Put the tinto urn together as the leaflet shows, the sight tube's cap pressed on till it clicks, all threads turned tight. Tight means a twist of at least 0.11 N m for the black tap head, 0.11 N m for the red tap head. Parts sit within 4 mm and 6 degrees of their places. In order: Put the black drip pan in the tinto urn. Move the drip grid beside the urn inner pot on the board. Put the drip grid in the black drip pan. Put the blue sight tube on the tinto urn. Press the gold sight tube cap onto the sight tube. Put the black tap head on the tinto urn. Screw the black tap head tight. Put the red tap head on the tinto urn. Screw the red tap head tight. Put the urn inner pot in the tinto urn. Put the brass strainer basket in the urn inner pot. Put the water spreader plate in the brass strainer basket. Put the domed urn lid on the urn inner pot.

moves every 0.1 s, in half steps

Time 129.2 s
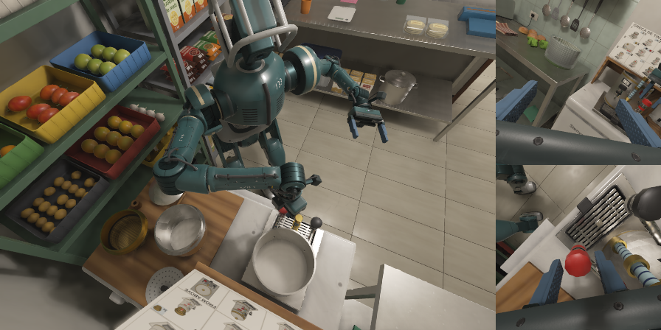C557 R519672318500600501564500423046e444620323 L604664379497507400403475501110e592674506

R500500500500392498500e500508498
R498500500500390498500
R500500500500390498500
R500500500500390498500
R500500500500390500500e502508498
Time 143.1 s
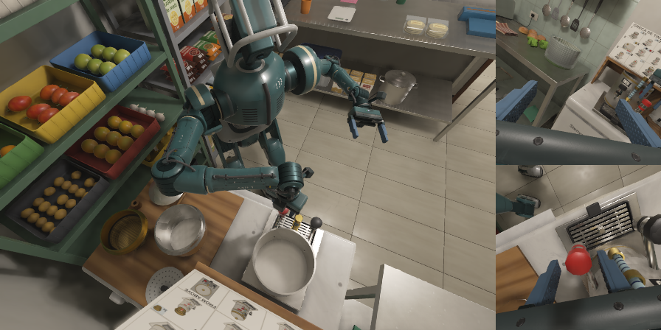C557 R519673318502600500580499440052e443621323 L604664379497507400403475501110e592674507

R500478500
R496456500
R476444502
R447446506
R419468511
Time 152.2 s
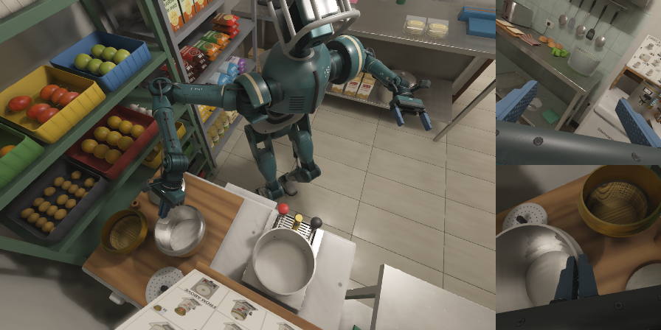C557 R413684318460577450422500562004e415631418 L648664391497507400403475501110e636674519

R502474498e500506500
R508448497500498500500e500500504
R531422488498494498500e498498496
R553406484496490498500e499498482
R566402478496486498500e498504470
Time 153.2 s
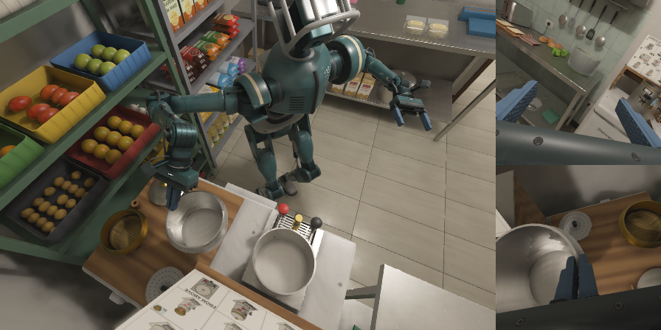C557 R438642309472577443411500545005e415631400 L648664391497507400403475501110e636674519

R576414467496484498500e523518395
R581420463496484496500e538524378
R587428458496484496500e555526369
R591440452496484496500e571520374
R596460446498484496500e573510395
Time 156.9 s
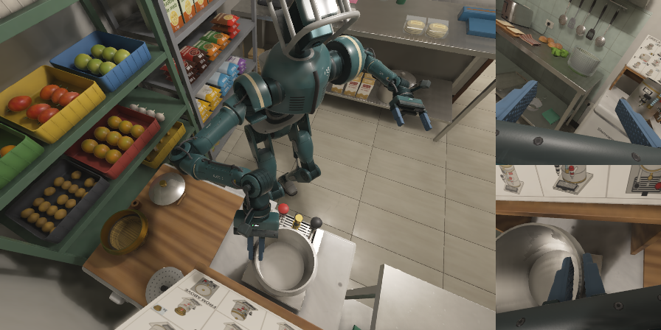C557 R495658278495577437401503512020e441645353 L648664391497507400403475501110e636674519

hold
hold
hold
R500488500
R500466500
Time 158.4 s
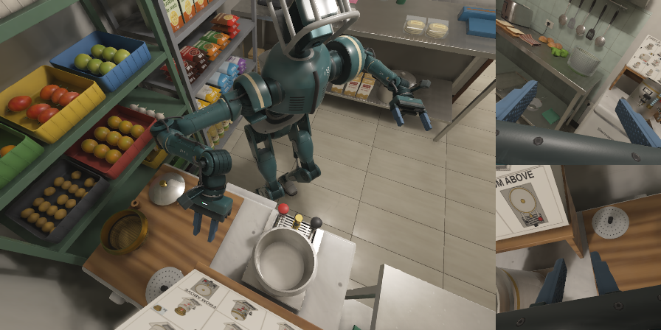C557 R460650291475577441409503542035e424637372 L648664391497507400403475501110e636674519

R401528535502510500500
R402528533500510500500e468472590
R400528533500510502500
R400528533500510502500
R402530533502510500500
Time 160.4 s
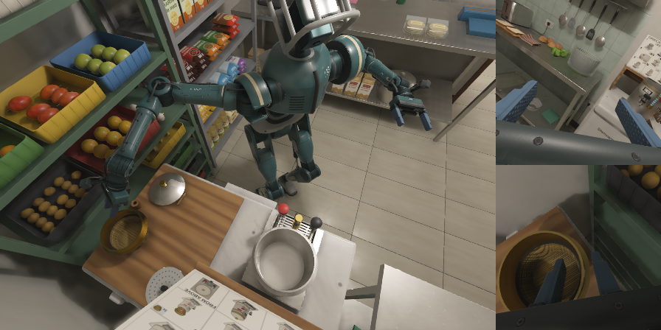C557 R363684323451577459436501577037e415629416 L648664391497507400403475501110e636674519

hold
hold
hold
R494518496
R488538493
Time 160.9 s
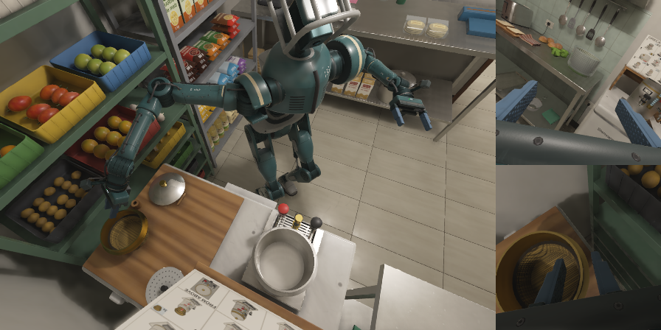C557 R362686323451577459436500577037e415629415 L648664392497507400403475501110e636674519

R491546491e497520484
R494538498500502502500
R500522500
R500508500500500500500
hold
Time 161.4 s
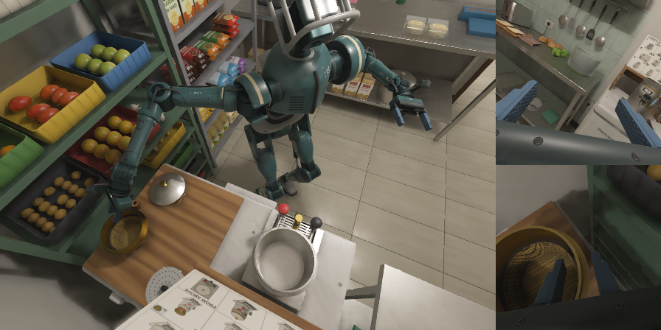C557 R361693322450577459437500577037e414632413 L648664391497507400403475501110e636674519

R500500500500500500464
hold
hold
hold
hold
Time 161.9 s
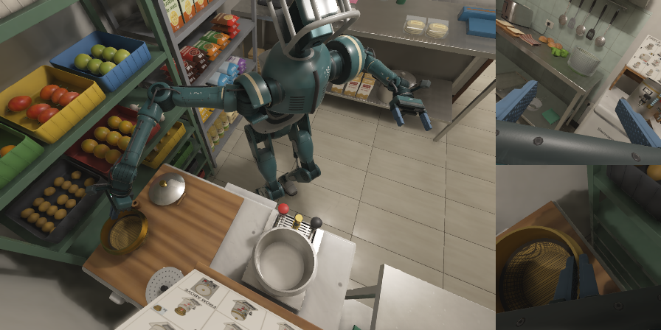C557 R361693322450577459437500577006e414632413 L648664391497507400403475501110e636674519

hold
hold
hold
R502476500
R510452499500498500500
R537434492498494500500
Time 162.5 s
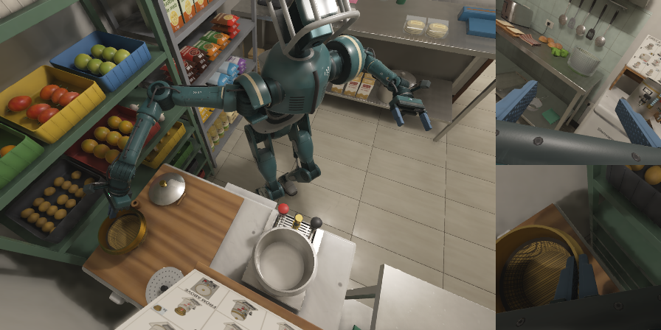C557 R362689322450577460436499577005e414631413 L647664391497507400403475501110e636674519

R565428486498490500500
R579426483498488498500e503486518
R585428484498486498500
R585430484498486500500
R585430484498486500500
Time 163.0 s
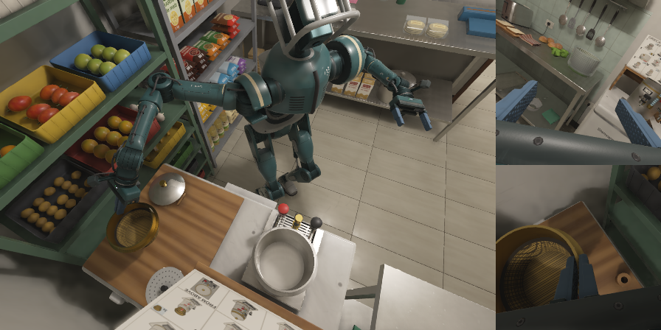C557 R379672319455577455429499571005e415626418 L648664391497507400403475501110e636674519

R585430482498486498500
R585432484498486498500
R587434482500484498500e499498482
R590434480500484498500
R592438476498486498500
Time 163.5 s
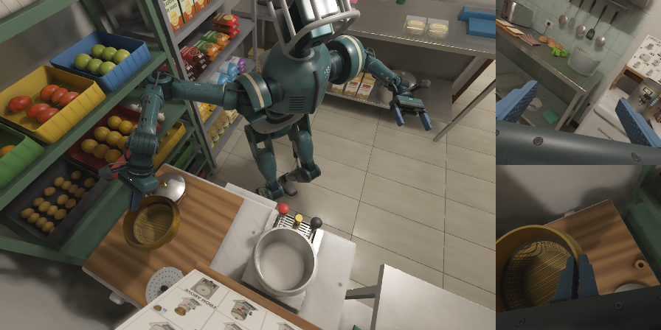C557 R402654314462577450420499560005e416623415 L648664391497507400403475501110e636674519

R592442476498486500500
R594448472498486498500
R594452470498486498500
R596456468498486498500
R596460466498484498500
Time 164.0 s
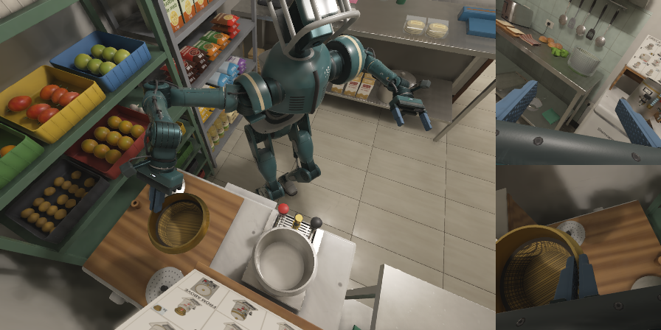C557 R429639307469577445412500548005e416622401 L648664391497507400403475501110e636674519

R601462463498484500500e517528403
R599466461498486500500e526546387
R593474460498488498500e543570373
R585478464498488496500e563590366
R581482465498488496500e572568383 Le500500502
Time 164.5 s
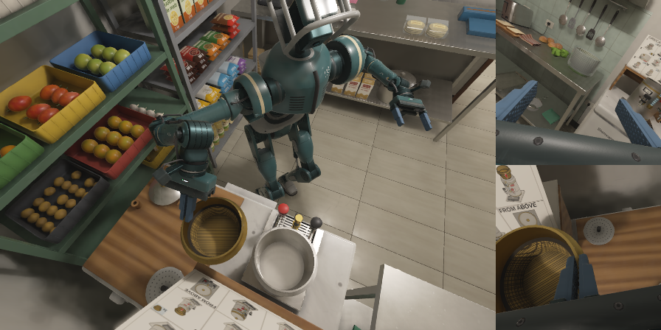C557 R454631297477578441407500536005e426637369 L648664391497507400403475501110e636674519

R583480465498488498500e564522416 Le500500502
R582476467498488500500e552490441 Le500502500
R588478466498486498500e552480449 Le500500500
R597480460498486498500e557472452
R603484457498484498500e561472452
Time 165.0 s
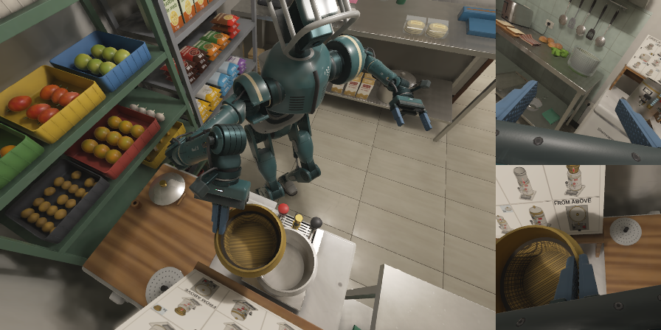C557 R477626287484578439403500526005e442637351 L648664391497507400403475501110e636674519

R601490457498484498500e555474462
R583518463500484498500e536492476
R556546472500484498500e511510493
R529568484500488498500
R508568495
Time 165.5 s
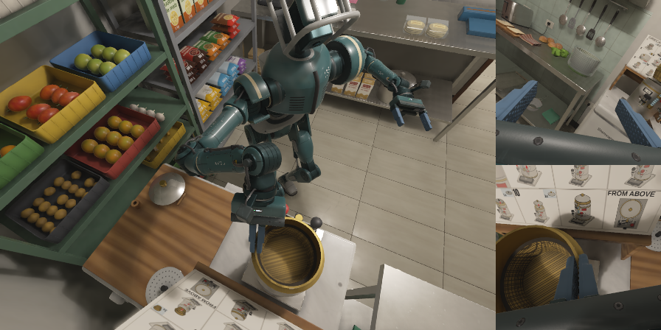C557 R496631278492578437401500513005e450636346 L648664391497507400403475501110e637674519

R500560502500498498500
R500546502
R500524502
R500506502
hold
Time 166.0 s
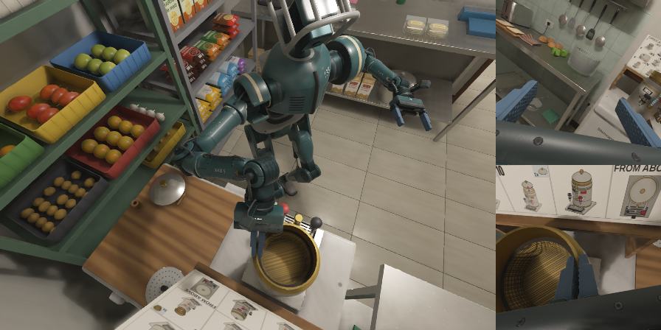C557 R496644278493578437401500512005e446639348 L648664391497507400403475501110e637674519

hold
R500498500498500498500
R500502500
R500506500
R500510500500500498500
R502510502
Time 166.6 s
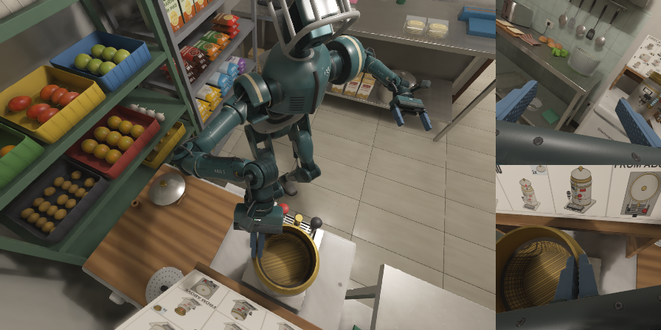C557 R496646278493577437401501512005e445640349 L648664391497507400403475501110e637674519

R502510502
R502510502
R500510500
R500510500
R500508500
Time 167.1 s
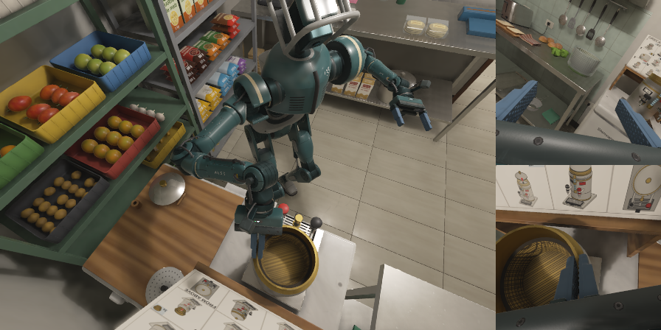C557 R496649278493577437401501512005e444641350 L648664391497507400403475501110e637674519

R500508502
R500510502
R500510500
R500510500
R500508502
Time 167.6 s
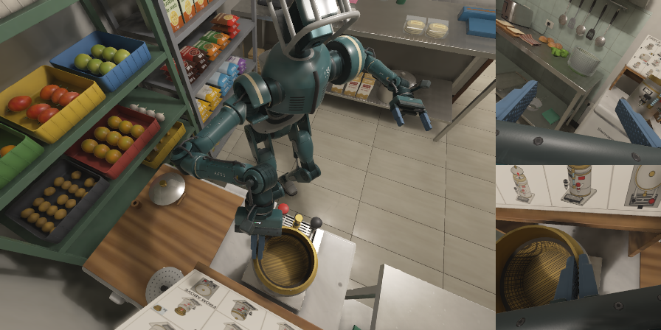C557 R496651278493577436401501512005e443642350 L648664391497507400403475501110e637674519

R500508502
R500498500502500498500
hold
hold
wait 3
R502500504
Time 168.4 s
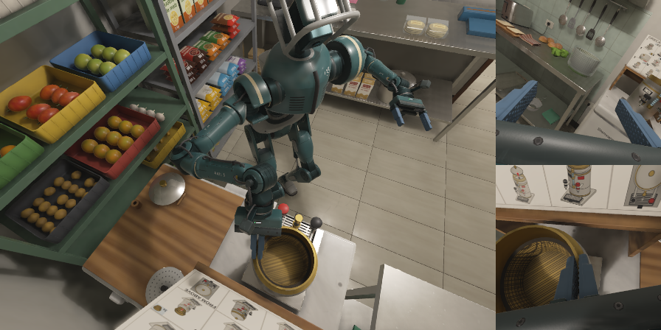C557 R496651278494577437401501512005e443642350 L648664391497507400403475501110e637674519

R502502506
R500502504502500500500
hold
hold
R500502500502500500528
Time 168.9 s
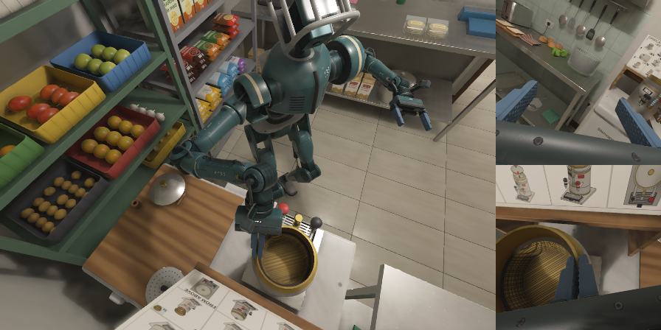C557 R496651279493577437401501512005e443642351 L648664391497507400403475501110e637674519

hold
R500502500
hold
hold
hold
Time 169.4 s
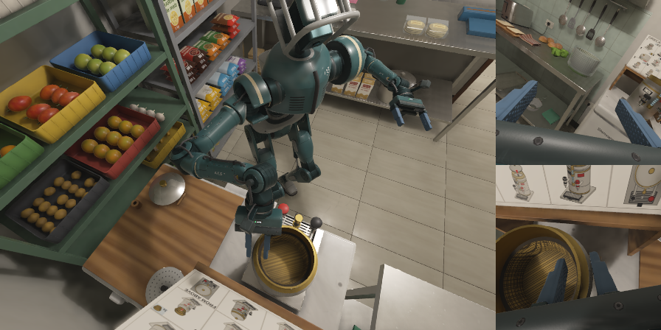C557 R496652279493578437401501512033e443642350 L648664391497507400403475501110e637674519

R500496500
R500478500
R496458500
R474444500500502500500
R446442502500506500500
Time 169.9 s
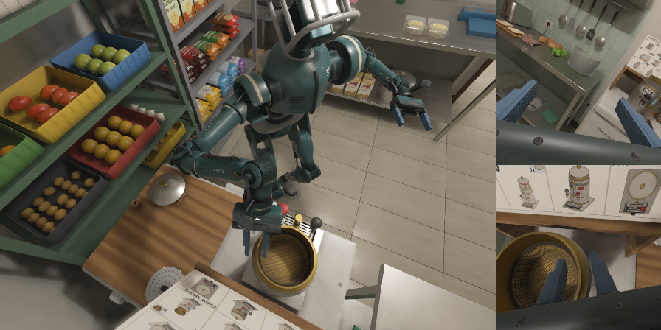C557 R494644279493578437401501512033e444640350 L648664391497507400403475501110e637674519

R417454506502508500500
R401468505502508500512
R395486505502510500500
R396504501502510500500
R400524499502510500500
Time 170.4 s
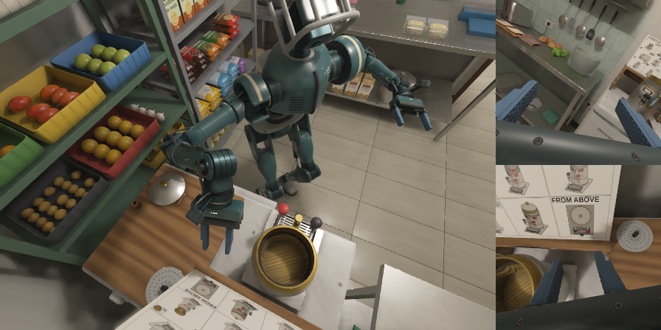C557 R469638280488579439402501520045e434638359 L648664391497507400403475501110e637674519

R402542497502510500500
R410556494502510500500
R416564492502510500500
R423570489502510500500
R429576485502510500500
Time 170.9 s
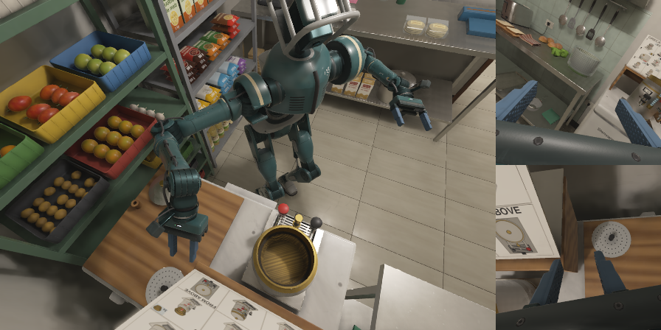C557 R447651279484580442404501528045e424637373 L648664391497507400403475501110e637674519

R433580481502508500500
R437582478502508500500
R441582476502510500500
R444586474502510500500
R448586470502510500500
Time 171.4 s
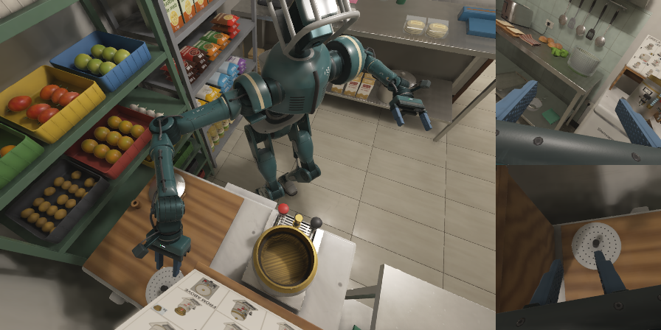C557 R429674272478581446407500537045e423637375 L648664391497507400403475501110e637674519

R450588469502510500500
R456584471502508500500
R460578473502508500500
R469560478
R479540485500504500500
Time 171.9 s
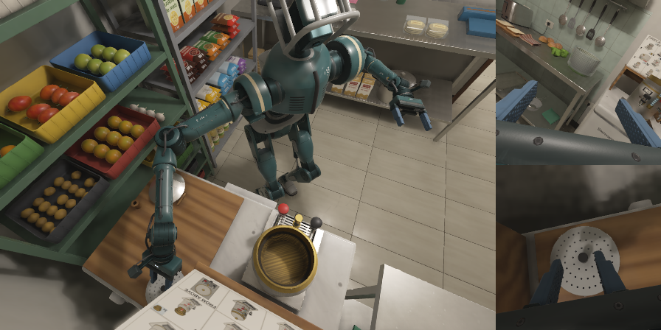C557 R417695265475582449410499544045e427642367 L648664391497507400403475501110e637674519

R488518493
hold
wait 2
R500500500
R500510498
R498528494
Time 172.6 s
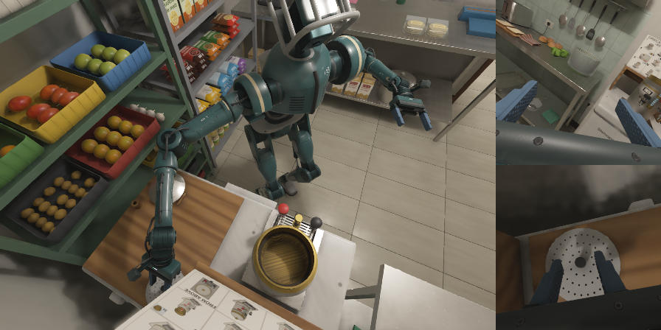C557 R416698264474582449411499545045e428643366 L648664391497507400403475501110e637674519

R497540492
R496538494
R498532498
R500530500
R500522500
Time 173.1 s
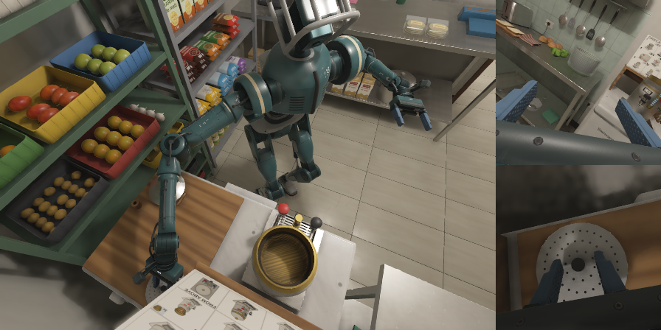C557 R415708262474582449411499545045e430646364 L648664391497507400403475501110e637674519

hold
hold
R500500500500500498460
R500500500500500498460
R500500500500500500460
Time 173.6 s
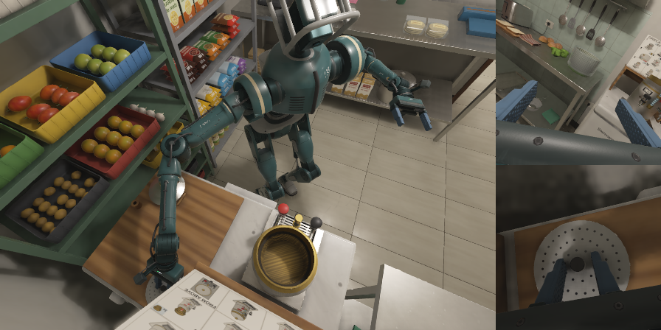C557 R415709262475582449411500545036e431646363 L648664391497507400403475501110e637674519

hold
hold
hold
hold
hold
R502476502
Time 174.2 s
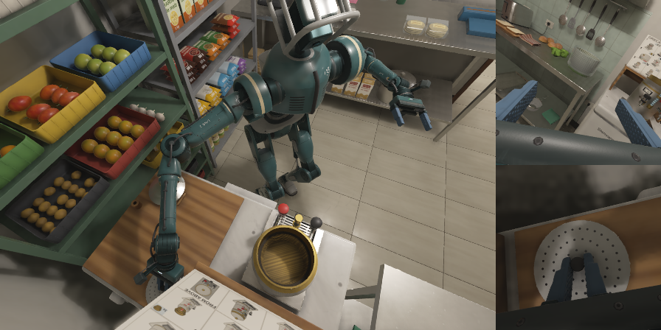C557 R415709262474582449411500545017e431646363 L648664391497507400403475501110e637674519

R504450506
R513426521500496500500
R522412538500492500500
R525404548500490500500
R529404552500488500500e466466556
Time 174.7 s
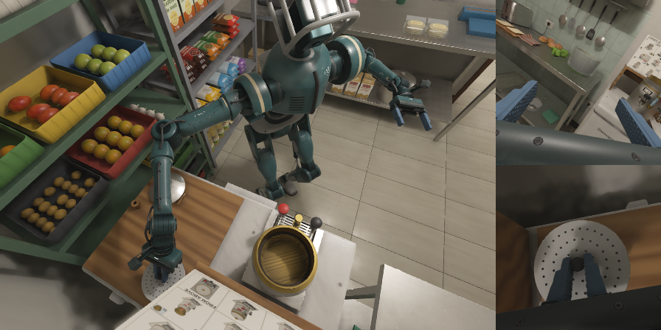C557 R420688271477582448408499540017e424638372 L648664391497507400403475501110e637674519

R530406554500488500500e472476552
R532406554502488500500
R537408551502488500500
R545408547502488500500
R553412544500488498500
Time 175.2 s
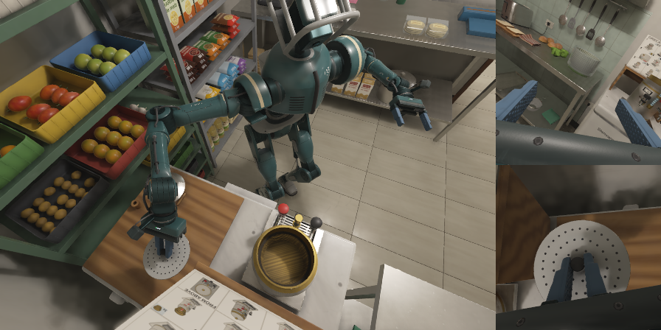C557 R430664284482582446405499530017e419633384 L648664391497507400403475501110e637674519

R562416538500488498500
R572422533500488500500
R582428526502488500500
R591434520502488500500
R595442514500488500500
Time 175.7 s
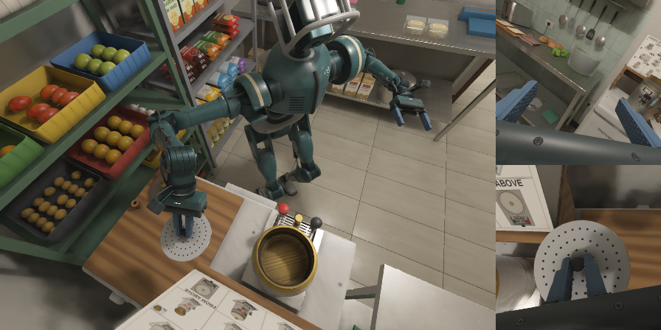C557 R448646291488583445402499520017e421634379 L648664391497507400403475501110e637674519

R600450507500488500500
R602458503500488500500
R608468497500488500500
R609476493500488500500e561506422 Le500500500
R611486487500488500500
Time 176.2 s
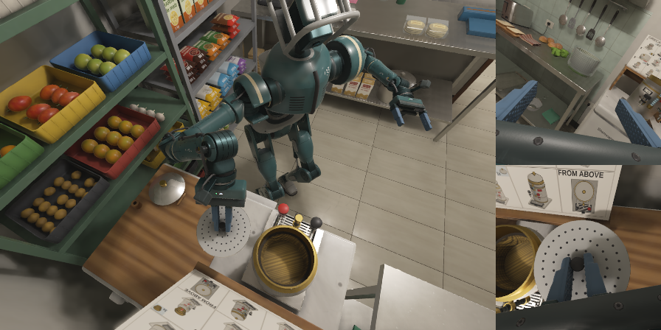C557 R478635292494583444400499508017e434638359 L648664391497507400403475501110e637674519

R610496481500488498500
R610512475500488498500
R606520473500488500500
R598528473500488500500
R588530472500488500500
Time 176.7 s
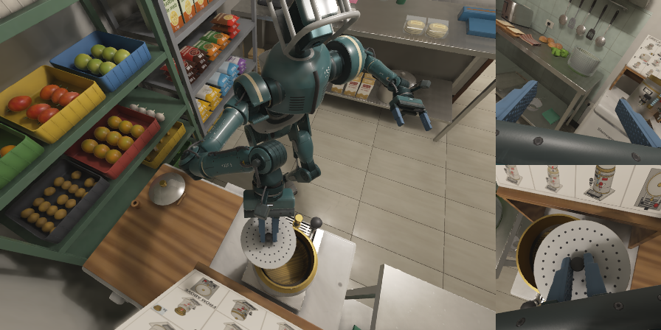C557 R506639285500583444400499497017e452640344 L648664391497507400403475501110e637674519

R568528474500492500500
R545520483500496500500
R523512491
hold
R500498500500498498500
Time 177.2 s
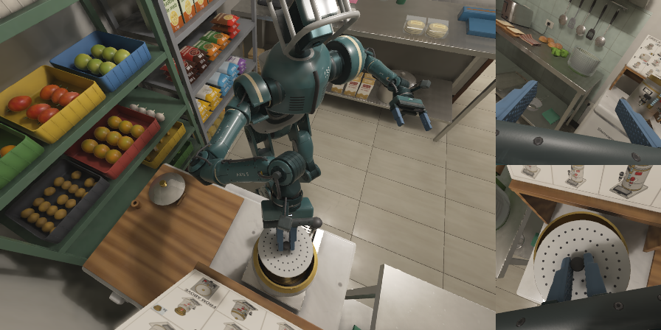C557 R514643281502583444400498495017e459641341 L648664391497507400403475501110e637674519

hold
hold
hold
R498502496
R499504492
R501504488
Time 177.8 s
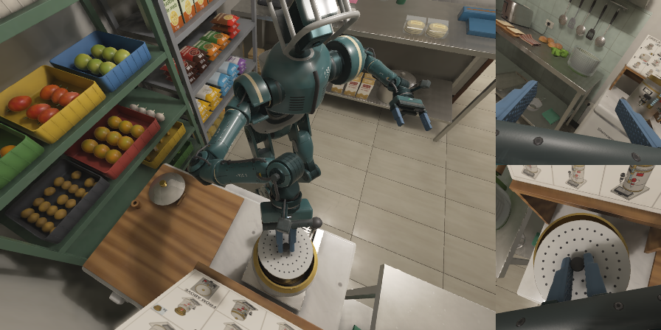C557 R514643281503583445400499494017e459641341 L648664391497507400403475501110e637674519

R503502488
R501502490
R501504490
R501504490
R501506492498500500500
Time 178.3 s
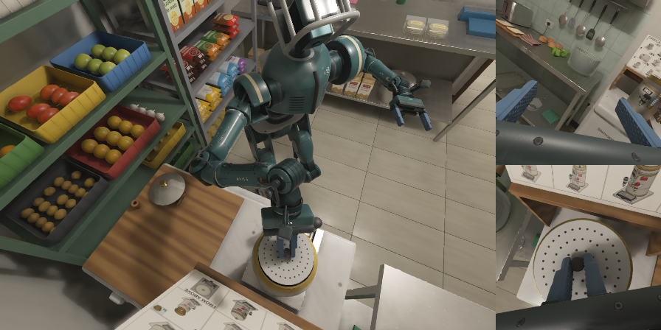C557 R515644277503583444400499494017e460642340 L648664391497507400403475501110e637674519

R500508496
R500510500
R500510500
R500510500
R500510500
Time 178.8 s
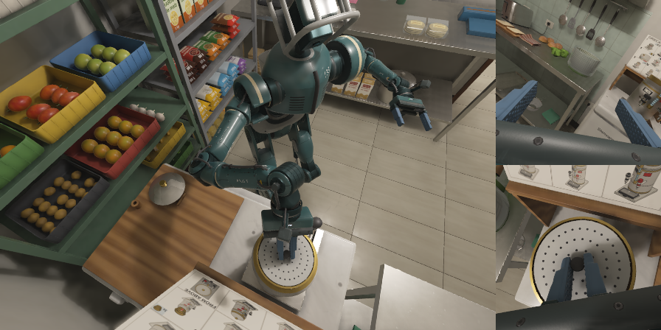C557 R515647277503583444400499494017e459643341 L648664391497507400403475501110e637674519

R500512502
R500512502
R500510500
R498510500
R498512500
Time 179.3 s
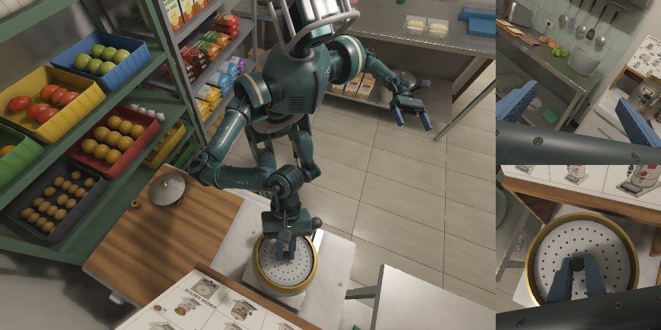C557 R514650277503583444400499494017e458644341 L648664391497507400403475501110e637674519

R500512500
R500510500
R500510500
R500510502
R500512502
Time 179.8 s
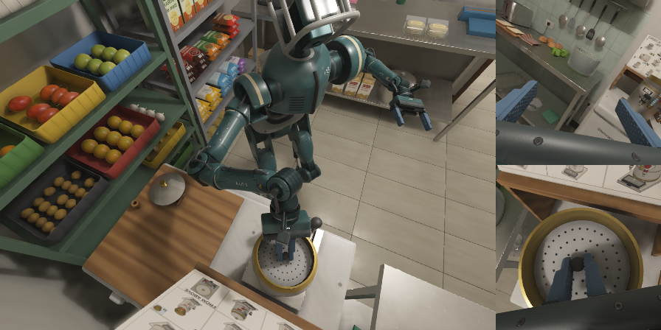C557 R514653277503583444400499494017e457645342 L648664391497507400403475501110e637674519

R500512500
R500512500
R500510500
R500510500
R500510500
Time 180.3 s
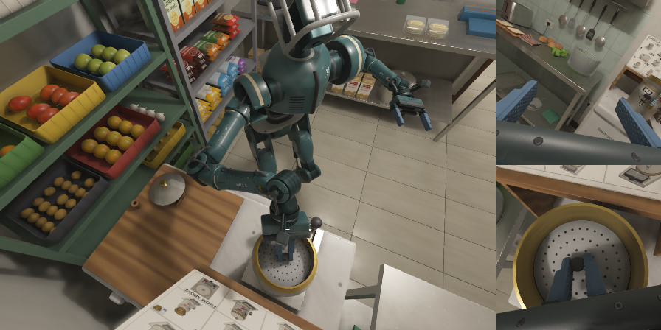C557 R514656277503582443400500494017e456647342 L648664392497507400403475501110e637674519

R500500500500500500500
R500500500502500502500
hold
hold
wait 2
R500500500500500500531
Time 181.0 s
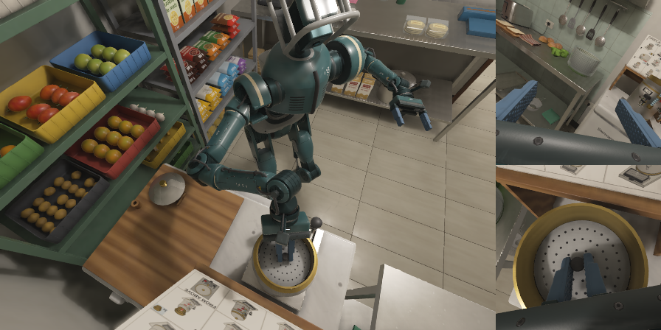C557 R515656277503582443400500494017e456647342 L648664391497507400403475501110e637674519

R500500500502500502500
R500500500
hold
hold
hold
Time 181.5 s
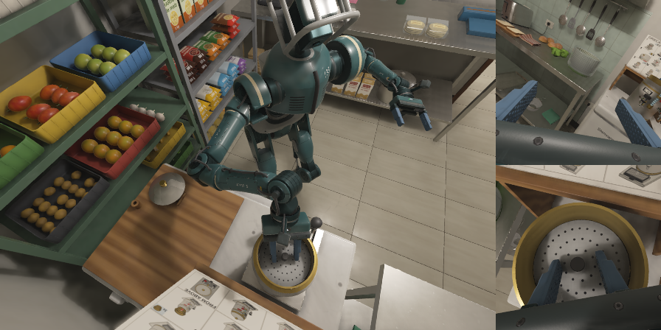C557 R514656277502583444400499494048e457646342 L648664391497507400403475501110e637674519

hold
R500486500
R500462500
R496436504500502500500
R489418509500506500500
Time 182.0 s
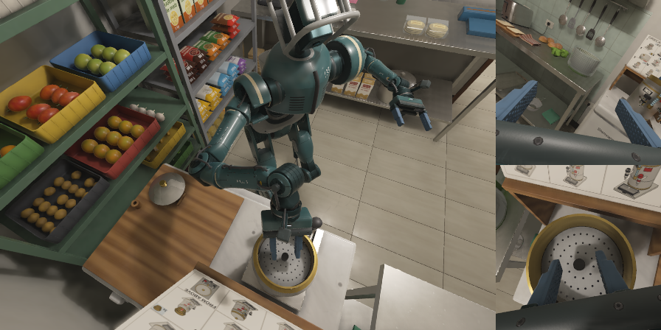C557 R514646278502583444400499495048e459644341 L648664391497507400403475501110e637674519

R466424528498514500500e492462501
R438446552498524500500e454456525
R417476567498532500500e427462541
R409500570498536502507e423482549
R409516568498536502500e428496551
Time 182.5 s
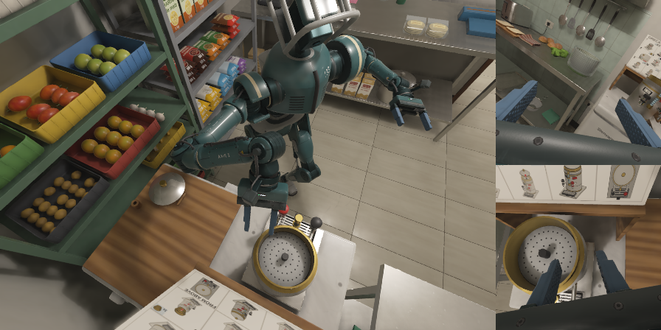C557 R495638293487582444402499520054e447635348 L648664391497507400403475501110e637673519

R409530564500536502500
R410536562500536502500
R412542562498534502500
R414546560498534502500
R414548558500534502500
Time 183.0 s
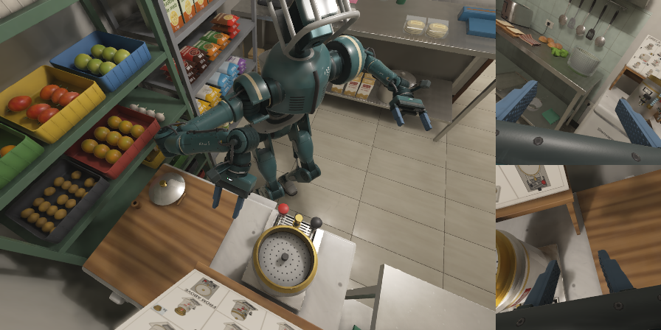C557 R472648309469580449414499550055e430637364 L648664391497507400403475501110e637674519

R414550558500534502500
R414548558498534502500e450500587
R414548558498534502500e458502589
R414548558500534500500
R416548558500532500500e473480598
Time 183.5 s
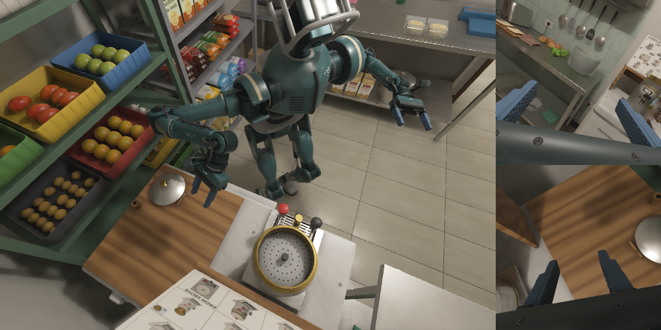C557 R451660323455579459431499572055e417637388 L648664391497507400403475501110e637674519

R416546558500532502500e481464599
R416542558498534504500
R414544560498534504500
R414544560500532502500
R414544560500532502500
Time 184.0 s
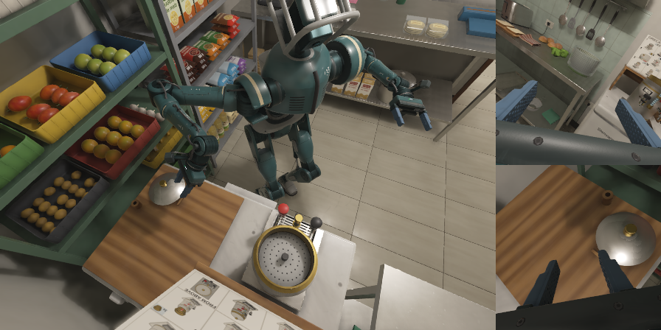C557 R426674340443578475459499591055e415629413 L648664391497507400403475501110e637674519

R414544560500534502500e508490567
R414542560500534502500e508498561
R416540558498532502500e510500555
R420538557498532502500e511498545
R437532548500526502500e508500531
